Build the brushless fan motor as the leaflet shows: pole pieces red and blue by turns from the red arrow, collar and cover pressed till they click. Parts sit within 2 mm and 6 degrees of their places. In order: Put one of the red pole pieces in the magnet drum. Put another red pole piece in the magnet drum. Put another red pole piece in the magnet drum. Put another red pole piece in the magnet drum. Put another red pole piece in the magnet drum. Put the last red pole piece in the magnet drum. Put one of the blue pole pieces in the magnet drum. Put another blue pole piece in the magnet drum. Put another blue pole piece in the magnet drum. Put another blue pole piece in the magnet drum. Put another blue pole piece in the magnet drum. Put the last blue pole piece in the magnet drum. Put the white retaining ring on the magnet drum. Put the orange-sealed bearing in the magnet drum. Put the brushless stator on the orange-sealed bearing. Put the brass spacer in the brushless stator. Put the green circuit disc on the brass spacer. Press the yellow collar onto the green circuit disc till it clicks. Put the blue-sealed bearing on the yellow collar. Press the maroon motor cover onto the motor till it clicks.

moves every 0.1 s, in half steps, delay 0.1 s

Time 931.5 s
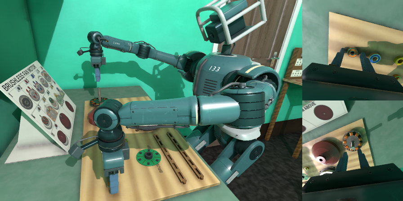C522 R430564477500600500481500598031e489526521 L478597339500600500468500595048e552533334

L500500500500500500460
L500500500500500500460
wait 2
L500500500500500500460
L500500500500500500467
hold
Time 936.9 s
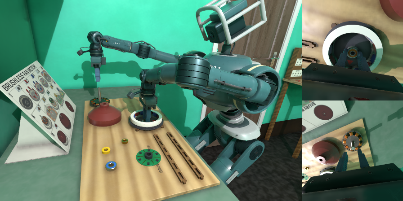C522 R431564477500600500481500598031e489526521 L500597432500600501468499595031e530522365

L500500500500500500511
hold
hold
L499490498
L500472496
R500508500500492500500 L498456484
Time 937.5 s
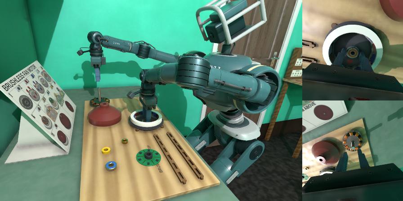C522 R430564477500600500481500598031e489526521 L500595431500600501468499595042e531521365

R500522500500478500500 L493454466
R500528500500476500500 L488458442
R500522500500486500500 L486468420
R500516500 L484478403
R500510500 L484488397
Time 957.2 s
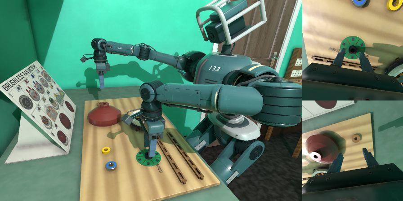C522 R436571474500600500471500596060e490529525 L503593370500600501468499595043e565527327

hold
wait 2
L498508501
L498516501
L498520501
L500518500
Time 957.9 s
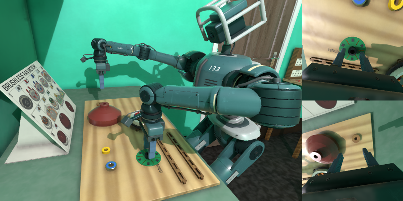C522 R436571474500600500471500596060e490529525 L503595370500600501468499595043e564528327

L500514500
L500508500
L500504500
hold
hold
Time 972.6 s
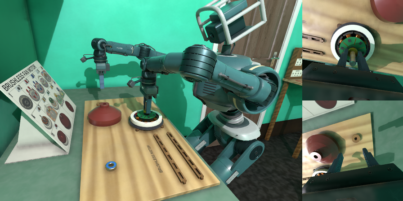C522 R436571474499600500471500596060e490529525 L500584432500600501468499595028e533516365

hold
hold
L500506500
L500502500
L500500500
L500498500
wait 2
L500498500500500500515
L500498500500500500512
hold
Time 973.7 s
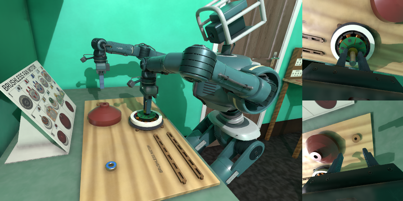C522 R436571474500600500471500596060e490529525 L500584432500600501468500595040e533516365

hold
L500488500e503488503
L500468500
L500446500
L499432498
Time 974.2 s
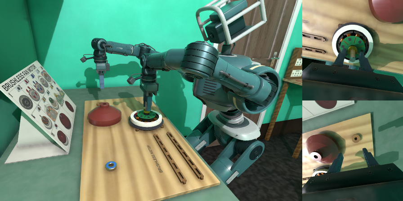C522 R436571474500600500471500596060e490529525 L500578432500600501468500595040e534512365

L498434494500500500511
L494452485
L486472465
L479486441
L472500423
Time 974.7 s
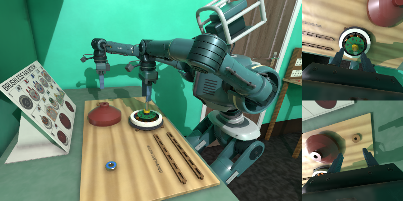C522 R436571474500600500471500596060e490529525 L498566426500600501469499595051e537509363

L469514409e522514453
L468524405
L468528405
L468532405
L468534407
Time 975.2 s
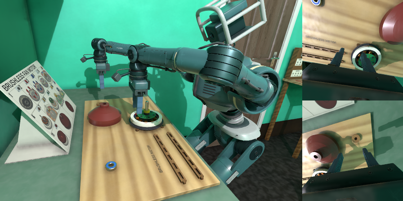C522 R436571474500600500471500596060e490530525 L489571402500600501469499595051e543514350

L468536407497500499500
L468538407
L467538410
L466540408e510524481
L469542409e504520488
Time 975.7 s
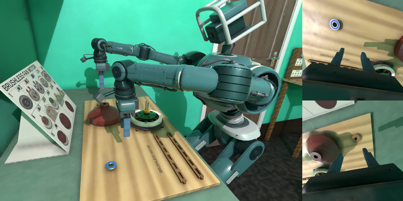C522 R436571474499600500471500596060e490529525 L480582375501600501469499595051e547523341

L470540411
L473536425
L479528440
L487522462
L494518485
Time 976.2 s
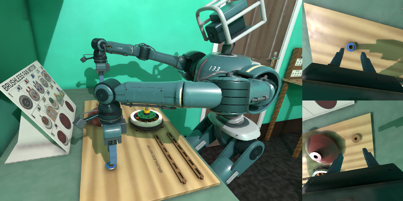C522 R436571474500600500471500596060e490529525 L473591357500600501468499595051e546529340

L499514498
L500510500
L500506500
hold
hold
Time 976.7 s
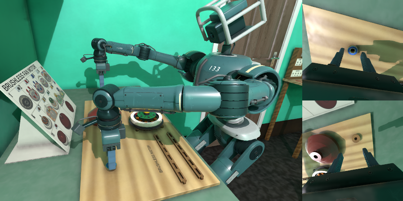C522 R436571474500600500471500596060e490529525 L473593356500600501468500595051e546530340

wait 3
L500508500
L501516502
L501520502
L500518500
L500514500
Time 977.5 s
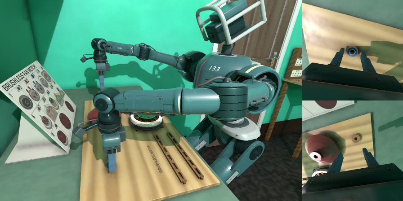C522 R436571474500600500471500596060e490529525 L473597357500600500468500595051e546532339

L500510500
hold
L500502500
L500500500500500500460
L500500500500500500460
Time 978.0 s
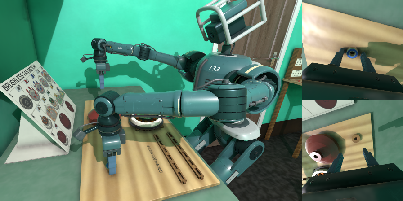C522 R436571474500600500471500596060e490529525 L473598357500600501468500595046e546533339

L500500500500500500460
L500500500500500500463
hold
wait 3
L501480504
L505458513
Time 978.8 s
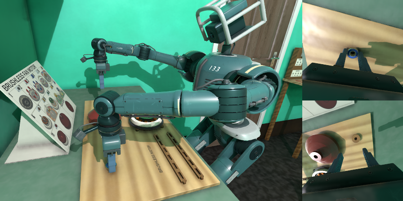C522 R436571474500600500471500596060e490529525 L473598357500600501468500595034e546533339

L511440534
L519436555
L524442572
L529448585
L532456593e496464517
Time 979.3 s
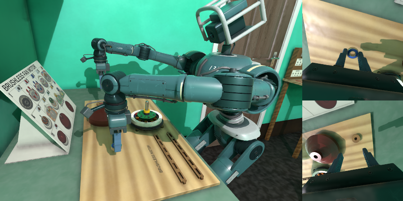C522 R436571474500600500471500596060e490529525 L478583370500600500468500595034e547524341

L532462595502500499500e493466520
L532468595e490472523
L533472597e485478527
L534474598e483476533
L534476598e482474537
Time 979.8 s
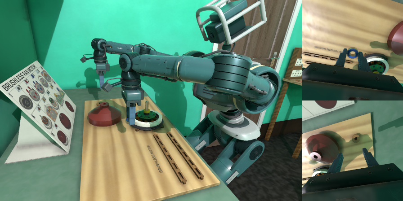C522 R436571474500600500471500596060e490529525 L487574395500600500468500595034e544516347

L535478600
L534480598
L534482598
L532484593
L527488575503500501500
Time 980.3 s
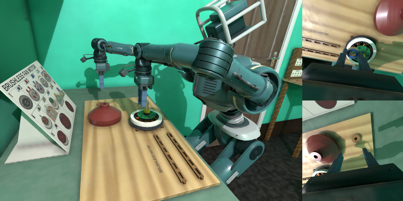C522 R436571474500600500471500596060e490529525 L496568422501600500469500595034e538510361

L519494555e490486534
L510502531
L504510509
L500512500
L499508498
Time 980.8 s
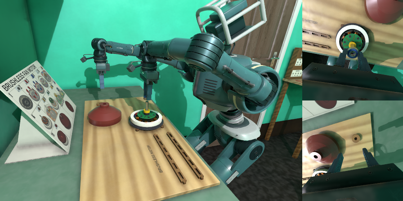C522 R436571474500600500471500596060e490529525 L500568432500600501468499595034e536509365

L500504500
L500502500
hold
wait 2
L500502500
L499504498
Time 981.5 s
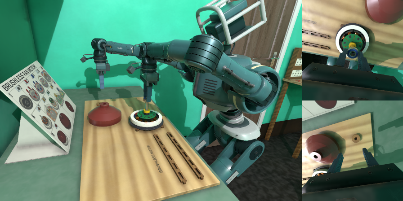C522 R436571474500600500471500596060e490529525 L500569432500600501468499595034e536509365

L499506498
L500508500
L500512500
L500516500
L500522500
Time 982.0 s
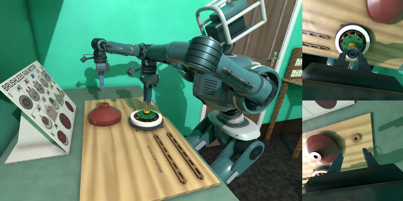C522 R436571474500600500471500596060e490529525 L500572432500600501468499595034e535511365

L500528500
L500532500
L500532500
L500526500
L500518500
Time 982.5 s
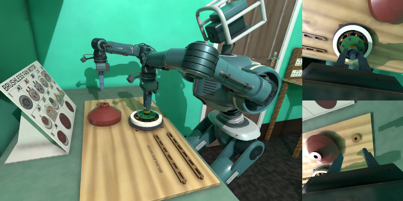C522 R436571474500600500471500596060e490529525 L500580431500600501468499595034e534514365

L500512500
L500506500
L500504500
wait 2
L500504500500500500514
L500504500500500500511
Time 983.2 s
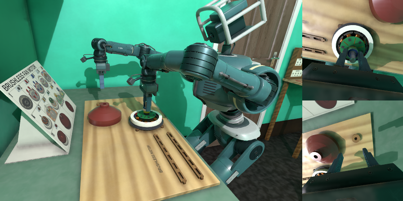C522 R436571474499600500471500596060e490529525 L500581431500600501468499595034e533515365

hold
hold
R503500490 L500486500
R507502474 L500462500
R515504451 L499446498e511472502
